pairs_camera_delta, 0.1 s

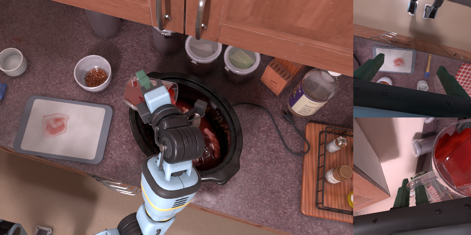R -80 -91 809, -43 -70 57, 13 58 80, 12. L -513 79 754, 1 31 95, -96 -27 10, 110. Camera 1108, -1 -31 -95

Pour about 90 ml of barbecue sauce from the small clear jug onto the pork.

R: position x=+2 y=+1 z=-2 rotation rx=+0.6 ry=-1.0 rz=+0.3 grip=-12 | L: position x=+0 y=+0 z=+0
